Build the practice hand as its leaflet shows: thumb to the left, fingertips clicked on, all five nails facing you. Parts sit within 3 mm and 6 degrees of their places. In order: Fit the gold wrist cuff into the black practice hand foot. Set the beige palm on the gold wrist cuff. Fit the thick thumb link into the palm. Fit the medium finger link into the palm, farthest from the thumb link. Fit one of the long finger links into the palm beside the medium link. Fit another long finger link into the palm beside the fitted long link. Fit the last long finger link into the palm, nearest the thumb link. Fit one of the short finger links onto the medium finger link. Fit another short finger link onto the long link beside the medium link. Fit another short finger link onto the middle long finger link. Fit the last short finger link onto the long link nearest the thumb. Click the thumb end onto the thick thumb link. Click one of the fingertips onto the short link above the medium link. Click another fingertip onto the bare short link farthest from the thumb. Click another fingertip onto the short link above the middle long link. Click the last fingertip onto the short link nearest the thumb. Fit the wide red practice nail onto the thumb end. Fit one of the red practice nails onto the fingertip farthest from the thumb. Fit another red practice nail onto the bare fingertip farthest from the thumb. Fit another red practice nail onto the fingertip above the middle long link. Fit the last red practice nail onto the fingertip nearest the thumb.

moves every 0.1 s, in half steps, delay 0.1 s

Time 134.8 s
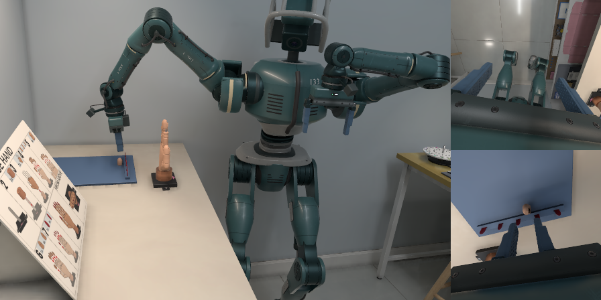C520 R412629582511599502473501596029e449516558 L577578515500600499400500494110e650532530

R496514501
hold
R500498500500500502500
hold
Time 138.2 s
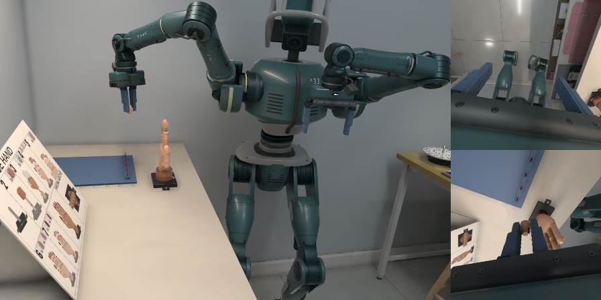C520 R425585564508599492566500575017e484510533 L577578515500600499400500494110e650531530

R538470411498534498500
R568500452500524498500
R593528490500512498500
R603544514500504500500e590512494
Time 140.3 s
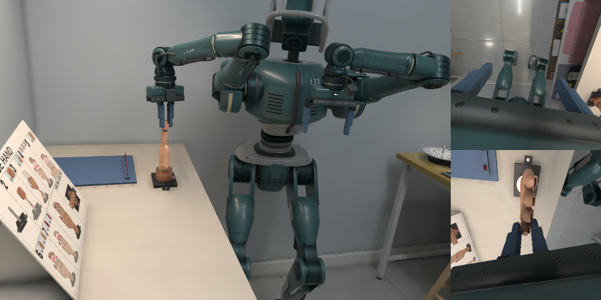C520 R458593550505599489583502556017e521520524 L577578515500600499400500494110e650531530

R500512500
R500514502502500502500
R500516502
R500518500
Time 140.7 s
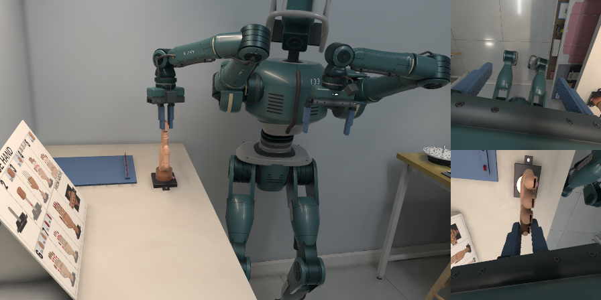C520 R458595550504599490583503556017e520521523 L577578515500600499400500494110e650531530

R500520500
R500518500
R498500500
R498500502
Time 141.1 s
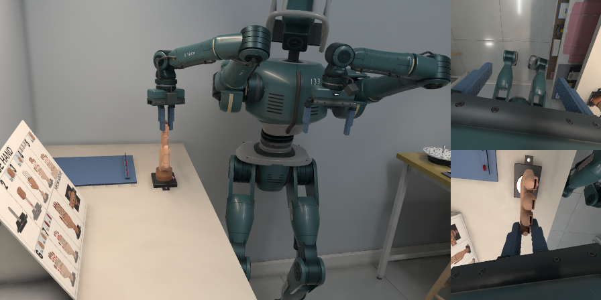C520 R458596550504599490583503556017e521522523 L577578515500600499400499494110e650531530

hold
hold
hold
hold
R500502500500500500510
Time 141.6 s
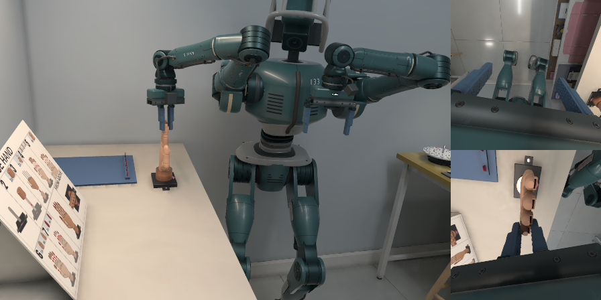C520 R458596550504599490583502556017e521522523 L577578515500600499400500494110e650531530

hold
hold
hold
hold
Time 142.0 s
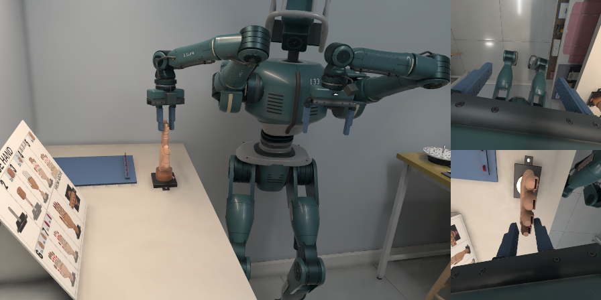C520 R458596550504599490583502556027e521522523 L577578515500600499400500494110e650531530

hold
Re498484512
Re499452534
R500498502e496432554
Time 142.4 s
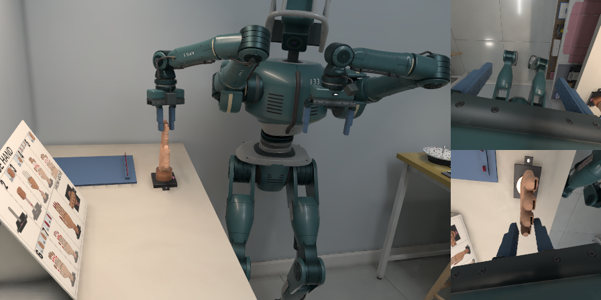C520 R458596550504599490583502556027e520521523 L577578515500600499400500494110e650531530

Re492428564
Re490432567
Re487438571
Re483444572
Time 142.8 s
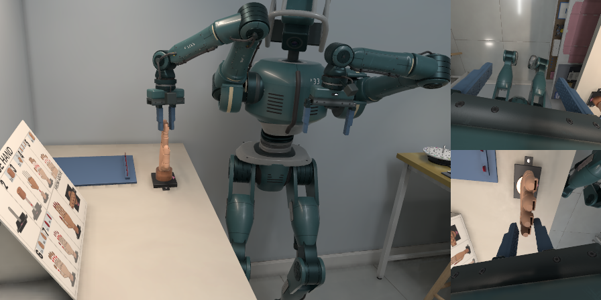C520 R458596550504599490583502556027e519506536 L577578515500600499400500494110e650531530

Re478450574 L500500500
Re475454573
Re473460573
R498500500e471466570
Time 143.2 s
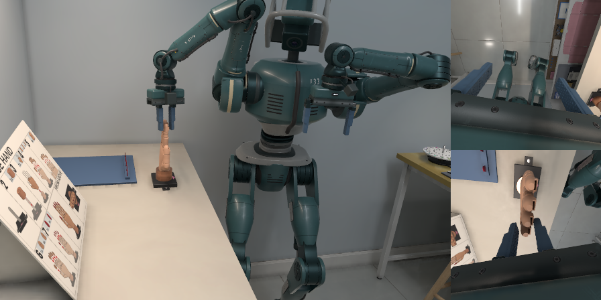C520 R458596550505599490583502556027e515495551 L577578515500600499400500494110e650531530

Re471474568
Re472478564
hold
Re491494517
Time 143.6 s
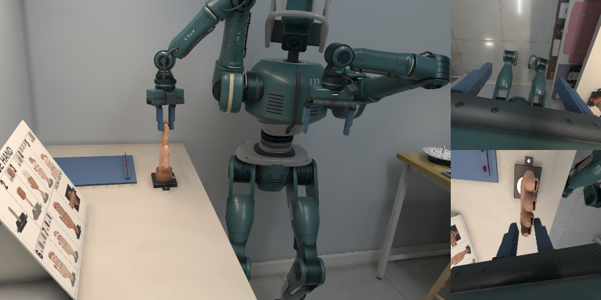C520 R458596550505599490583502556027e509489566 L577578515500600499400500494110e650532530

hold
hold
R500496502
R500474502e534506487
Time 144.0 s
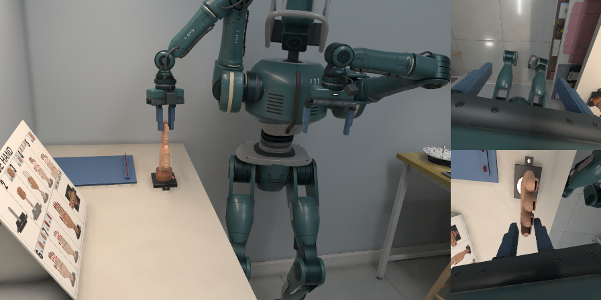C520 R458596550505599490583502556027e507488568 L577578515500600499400500494110e650531530

R496450501e557512474
R477448503e536514463
R452464509500500500489e493514454
R425498513504502501500e450518433
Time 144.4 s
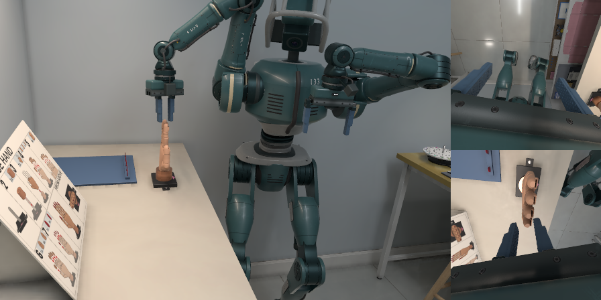C520 R456588551504599490583502556027e515490564 L577578515500600499400500494110e650531530

R412532517508506503500e420528417
R419574516511514506500e406538417
R433608514517520511500e402548428
R446626512521524511500e403558432
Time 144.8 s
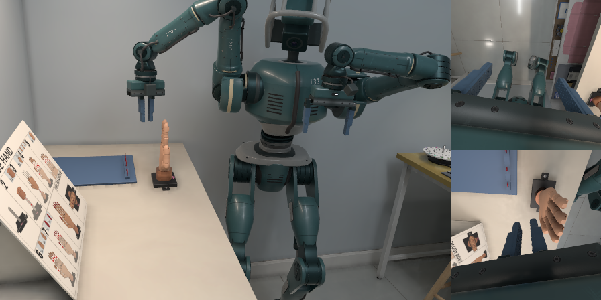C520 R439593554502600494585501552016e500496548 L577578515500600499400500494110e650531530

R452628511521524509500e407570435
R454622509519524509500e414580440
R460612508517522509500e427584448
R475584506513514506500e448564468
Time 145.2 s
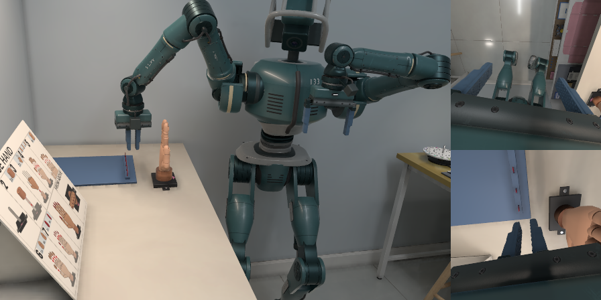C520 R428620556496599509593500537016e480510534 L577578515500600499400500494110e650531530

R487556504e466540485
R496528499502502502500e483518495
R500510500e494506499
hold
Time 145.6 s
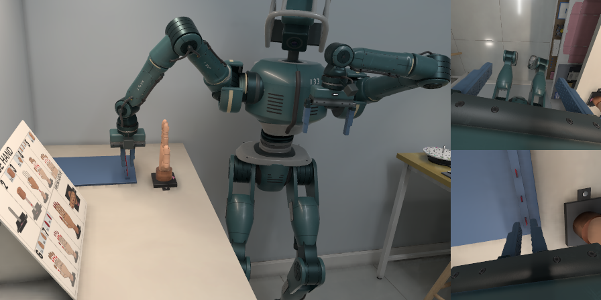C520 R424633557494599516595500531016e472521530 L577578515500600499400500494110e650531530

hold
R500512498
R502524498
R502530500500502498500
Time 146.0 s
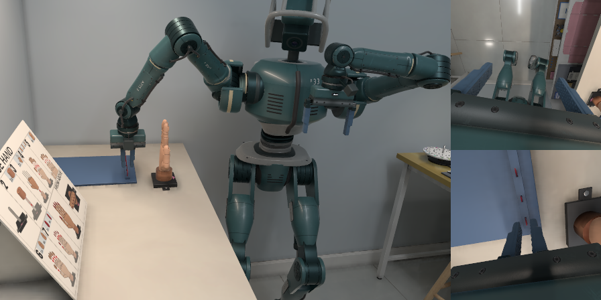C520 R425634557494599516595501530016e471521530 L577578515500600499400500494110e650531530

R500524500
R500514500
hold
hold
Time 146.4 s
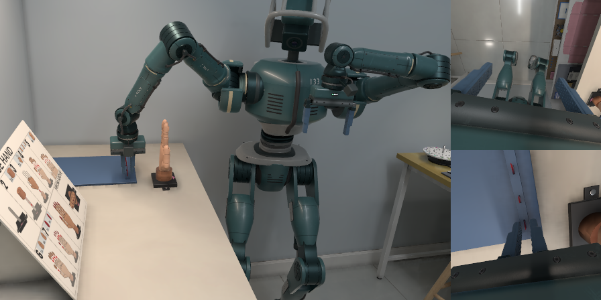C520 R425639557495599516596500529016e468524529 L577578515500600499400500494110e650531530

R500500500500500502484
hold
hold
hold
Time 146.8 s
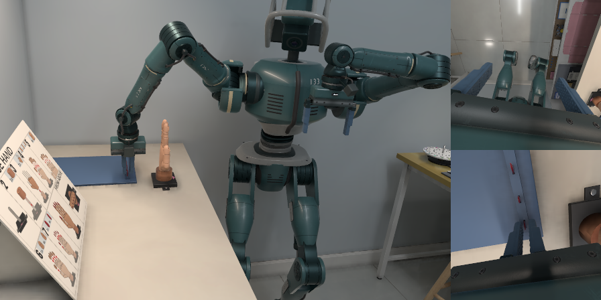C520 R425639557494599516596501530007e468524530 L577578515500600499400500494110e650531530

hold
hold
R502476500500500498500
R507448497
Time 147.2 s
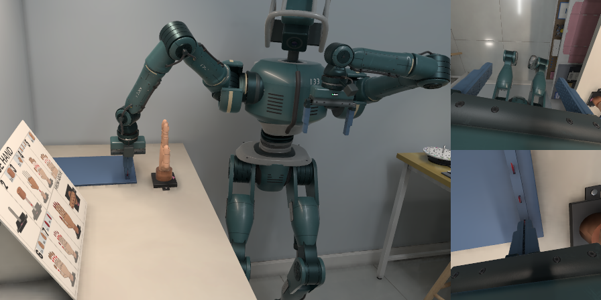C520 R425639557494599516596501530001e468524530 L577578515500600499400500494110e650531530

R527420482501502496500
R547406469501504494500
R559400461503504492500e617462492
R565398459504504490500
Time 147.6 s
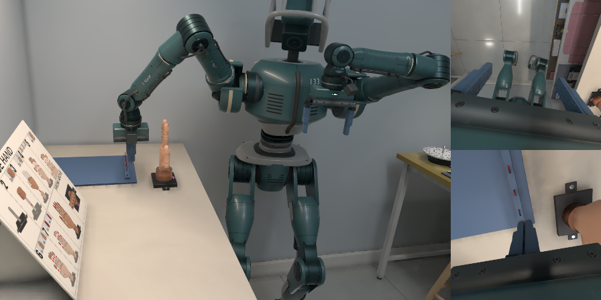C520 R430624554497599516596498529001e483517527 L577578515500600499400500494110e650531530

R571402462504504490500
R574410465503504492500
R579434474501504492500
R581462484e587490524
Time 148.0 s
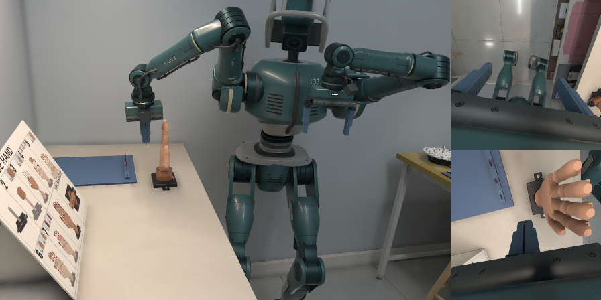C520 R444603545503598518596493526001e508511529 L577578515500600499400500494110e650532530

R572486493501502496500e572496521
R557498499e554502516
R532504501e529502509
Re510500504
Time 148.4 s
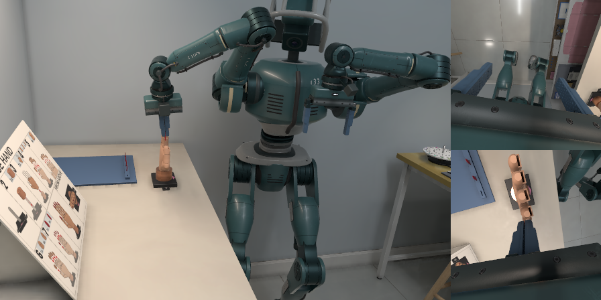C520 R459598543505598518596490525001e524510533 L577578515500600499400500494110e650532530

hold
hold
hold
R502504500
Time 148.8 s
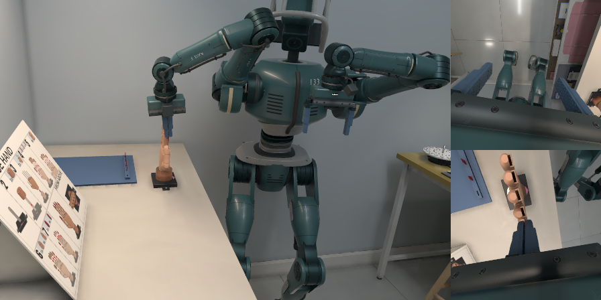C520 R461598543506598518596490525001e525511534 L577578515500600499400500494110e650532530

R502508498
R502512498
R502512500502500500500
R502512502
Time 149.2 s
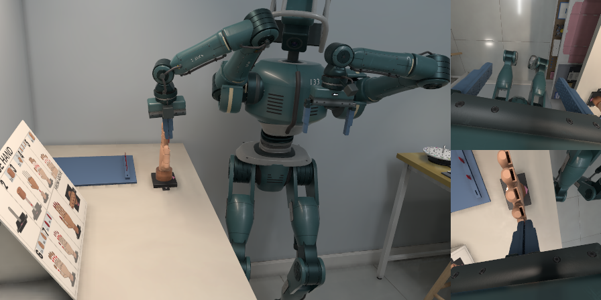C520 R461600543506598518596490525001e525511533 L577578515500600499400500494110e650532530

R502512500
R500510500
R496510499
R496510499
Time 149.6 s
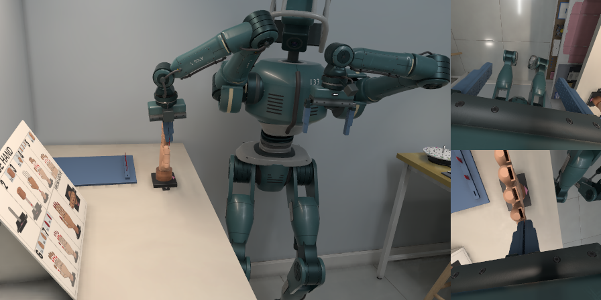C520 R461602543506598519596490525001e524512532 L577578515500600499400500494110e650532530

R498512498
R500512500
R502510500
R502510500
